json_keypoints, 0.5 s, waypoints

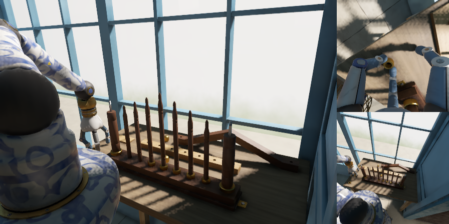R 441 329 17, 4 0 -100, 50 -87 2, 56, tips 0 -23 146, 55 32 147, -18 11 146. Base. Camera -115 -400 473, 79 51 -34, 53 -85 -4
{"arm": {"points": [436.6, 330.0, 137.0, 422.0, 362.1, 16.2, 459.8, 296.7, 17.9], "thumb": [0.0, -23.1, 146.2], "index": [54.8, 31.8, 146.8], "middle": [-18.1, 10.8, 146.3]}, "base": [0.0, 0.0, 0.000]}

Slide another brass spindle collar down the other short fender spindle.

{"arm": {"points": [404.7, 276.7, 279.3, 393.1, 302.1, 158.7, 425.8, 250.8, 160.1], "thumb": [0.0, -18.6, 144.4], "index": [54.6, 31.7, 147.1], "middle": [-14.5, 5.1, 144.4]}}
